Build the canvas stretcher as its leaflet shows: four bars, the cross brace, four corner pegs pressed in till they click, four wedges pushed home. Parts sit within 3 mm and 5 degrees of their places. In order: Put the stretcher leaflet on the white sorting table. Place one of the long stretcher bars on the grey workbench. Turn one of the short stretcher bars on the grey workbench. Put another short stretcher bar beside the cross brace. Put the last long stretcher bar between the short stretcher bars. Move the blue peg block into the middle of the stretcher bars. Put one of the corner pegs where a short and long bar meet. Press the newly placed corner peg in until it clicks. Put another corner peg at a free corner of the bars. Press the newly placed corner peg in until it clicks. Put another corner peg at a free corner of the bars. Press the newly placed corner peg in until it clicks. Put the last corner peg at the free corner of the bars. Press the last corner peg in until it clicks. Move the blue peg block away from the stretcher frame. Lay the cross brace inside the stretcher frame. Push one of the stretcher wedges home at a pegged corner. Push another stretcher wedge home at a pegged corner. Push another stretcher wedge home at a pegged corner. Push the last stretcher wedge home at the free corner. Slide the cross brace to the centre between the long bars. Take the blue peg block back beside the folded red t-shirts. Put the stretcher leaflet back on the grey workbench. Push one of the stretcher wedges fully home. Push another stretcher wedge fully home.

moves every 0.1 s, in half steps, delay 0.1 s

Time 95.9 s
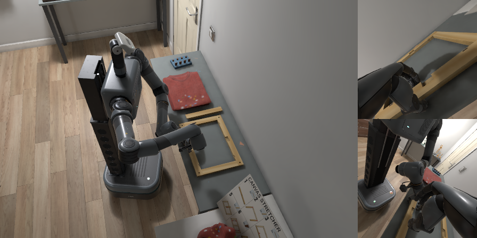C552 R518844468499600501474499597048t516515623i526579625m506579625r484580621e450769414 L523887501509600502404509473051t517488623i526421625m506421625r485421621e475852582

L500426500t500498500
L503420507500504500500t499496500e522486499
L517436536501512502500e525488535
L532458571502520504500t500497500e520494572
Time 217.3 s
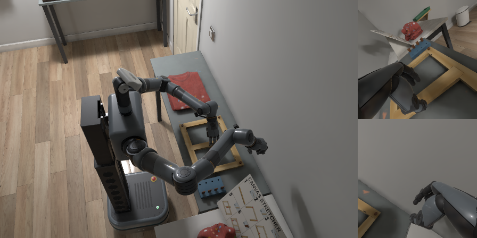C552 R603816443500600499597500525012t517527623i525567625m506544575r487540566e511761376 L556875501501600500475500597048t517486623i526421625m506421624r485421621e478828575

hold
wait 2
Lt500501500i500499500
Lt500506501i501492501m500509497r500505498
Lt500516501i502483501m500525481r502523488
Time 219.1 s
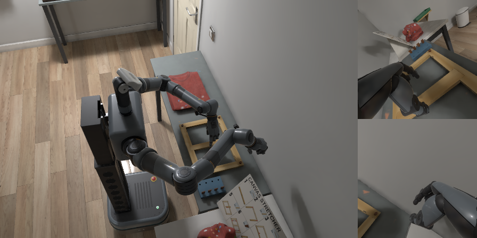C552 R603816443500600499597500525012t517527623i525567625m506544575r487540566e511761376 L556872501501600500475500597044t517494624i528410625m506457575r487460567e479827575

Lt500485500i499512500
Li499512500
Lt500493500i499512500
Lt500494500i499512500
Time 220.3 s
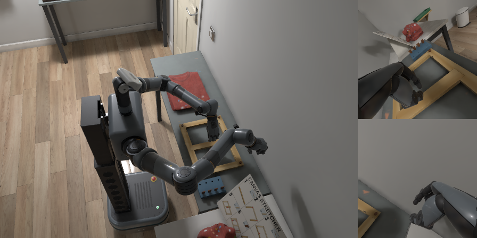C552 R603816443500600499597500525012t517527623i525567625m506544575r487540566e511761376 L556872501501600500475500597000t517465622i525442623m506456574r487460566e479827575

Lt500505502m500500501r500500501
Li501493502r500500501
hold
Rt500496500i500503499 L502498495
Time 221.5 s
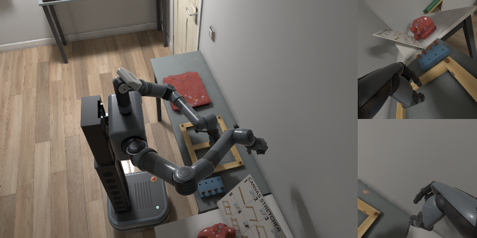C552 R603816443500600499597500525018t517523623i526570625m506544575r487540566e511761376 L562871472510599502458503591007t517470624i525437625m506456575r487460567e487832561

L517500398499480487500
L517500398501480488500
L517500398501482488500
L517498398499482487500
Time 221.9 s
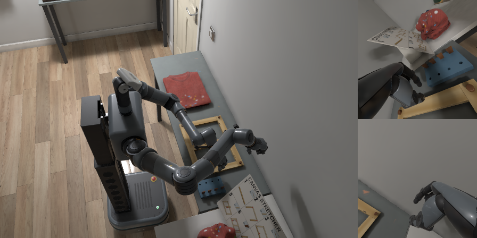C552 R603816443500600499597500525018t517523623i526570625m506544575r487540566e511761376 L565871449517598504446506584007t517470624i525437625m506456575r487460567e493835543

L518498400499482487500
L514502406501484488500e512484411
L510506430500488491500e514476439
L507508457499492494500e514478467
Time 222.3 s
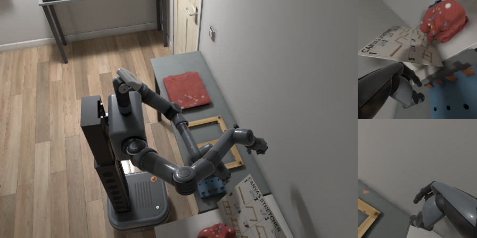C552 R603816443500600499597500525018t517523623i526570625m506544575r487540566e511761376 L569871428524597507437510577007t517470624i525437625m506456575r487460567e496834522

L505506482e512484488
L502502495499498498500e509488500
L500500500e507488506
Le507490506
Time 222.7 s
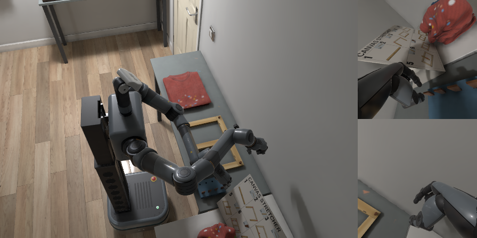C552 R603816444500600499597500525018t517523623i526570625m506544575r487540566e511761376 L570872424526596508435512575007t517470624i525437625m506456575r487460567e498830518

hold
hold
hold
L500516500e503494503
L502532499500502500500e508488503
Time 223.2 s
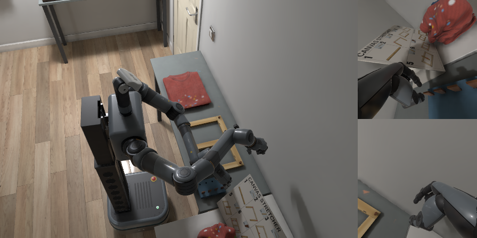C552 R603816443500600499597500525018t517523623i526570625m506544575r487540566e511761376 L570872424526596508435512575007t517470624i525437625m506456575r487460567e499828519

L502534499e506490499
L500526500e502494499
L497514499e500498500
L498504501
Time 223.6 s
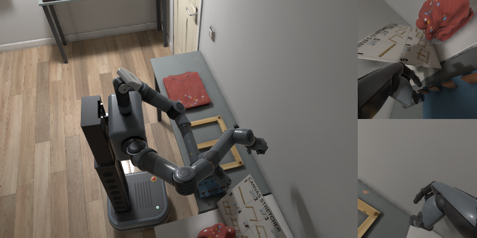C552 R603816443500600499597500525018t517523623i526570625m506544575r487540566e511761376 L570879424526596508436512576007t517470624i525437625m506456575r487460567e500826519

hold
hold
Lt500496499i500502500
Lt500493499i500504500
Lt500494500i500504500
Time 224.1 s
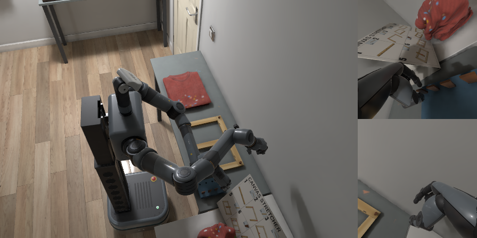C552 R603816443500600499597500525018t517523623i526570625m506544575r487540566e511761376 L570879424526596507436512576004t517468623i525439625m506456575r487460567e500827519

Li500504500
Lt500497500i500504500
Lt500496500i500505500
Lt500496500i500505500
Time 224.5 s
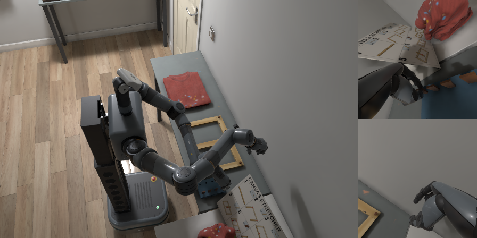C552 R603816443500600499597500525018t517523623i526570625m506544575r487540566e511761376 L570879424526596507436512576000t517463624i524444625m506456575r487460567e500827519

hold
Lt500497498i499504498m500500499
Lt501494497i500506497m500500497r500500497
hold
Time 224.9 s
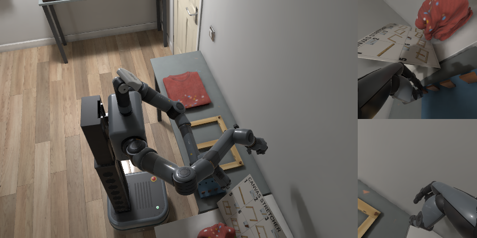C552 R603816443500600499597500525018t517523623i526570625m506544575r487540566e511761376 L570879424526596507436512576000t517461623i524446625m506456574r487460566e500827519

Lt501493498i499506498m500500497r500500497
Lm500500497r500500497
Lm500500497r500500497
Lm500500497r500500497
L500498500
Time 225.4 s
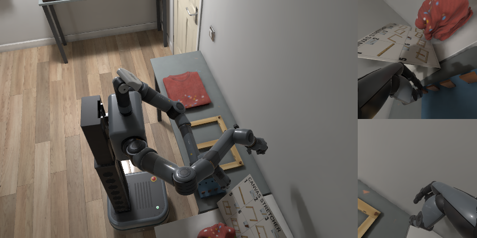C552 R603816443500600499597500525018t517523623i526570625m506544575r487540566e511761376 L570879424526596507436512576000t516460623i524446625m506456570r487460562e500827519

L500492500m500500497r500499498
L500484500
L500482500
L500478500m500499499r500499499
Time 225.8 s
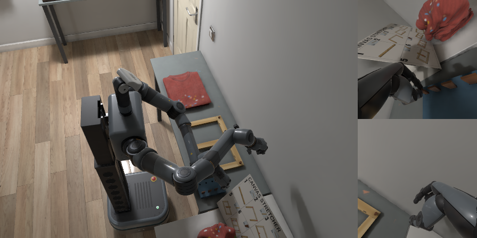C552 R603816443500600499597500525018t517523623i526570625m506544575r487540566e511761376 L570878424526596507436512576000t516460623i524446625m506456566r487459559e501826519

L500466500
L500454504498498501500
L496448520495492498500
R497500503500498500500 L491450537490486493500
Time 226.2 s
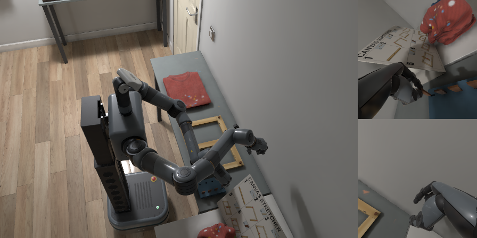C552 R603816443500600499597500525018t517523623i526570625m506544575r487540566e511761376 L570870424526596507435512575000t516460623i524446625m506455565r487458558e502824520

R490508516503492503500 L487468554487480491500
R480518529509486505500 L485488564484474490500e476536564
R472526539512478508500 L484498567483472488500e467540563
R464532547515472509500 L484502567483472488500e460542558
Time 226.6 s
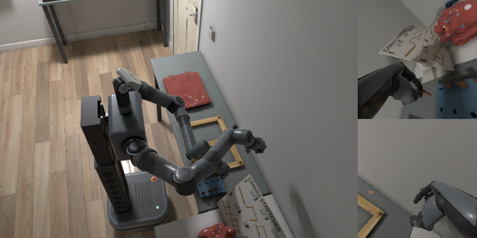C552 R600818447499600503595501531018t517523623i526570625m506544575r487540566e511762376 L568863435532595502426524563000t516460623i524446625m506455565r487458558e499829533

R462536551518470510500 L485502568483470486500e453542552
R462534552518470510500 L483500569484470485500t503494499i500507498
R462534552516470510500 L482500567486472484500
R462536552516470510500 L484502567486472484500
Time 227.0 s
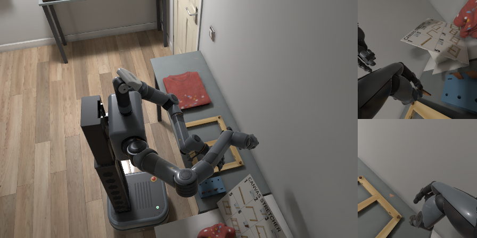C552 R592825458490599513586502551018t517523623i526570625m506544575r487540566e513765376 L565862450542591498418539542000t516460623i524446625m506455565r487458558e490838545

R463536554517470512500 L484502567487472482500
R463536554516470515500 L484502567489472481500e454524534
R465536553514470516500 L485502568489470481500e457520531
R465536553513470514500 L484502567491472480500e456518524
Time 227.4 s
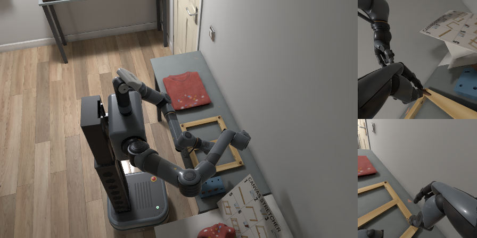C552 R583833470477595521571502570018t517523623i526570625m506544575r487540566e517771379 L561862465554584499418553520000t517461624i524446625m506455565r487458558e479845553

R463536554513470514500 L483502565493472479500e457516522
R463536554511470515500 L483502565493470479500e462514517
R463536554510470517500 L484502567495470478500e465512516
R465536553510472517500 L485502564497472479500e469510514
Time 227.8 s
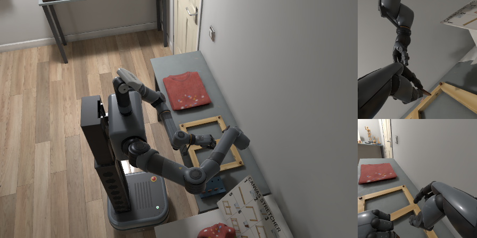C552 R575841483461590522553502585018t517523623i526570625m506544575r487540566e523781386 L558862480566575506425566499000t517461624i524446625m506455565r487458558e469848558

R466538551509474516500 L485502564497472479500e472508511
R465540544508478512500 L484502562497472479500e475508507
R468540530505488506500 L489500549497478484500
R472540515 L493500532499484489500
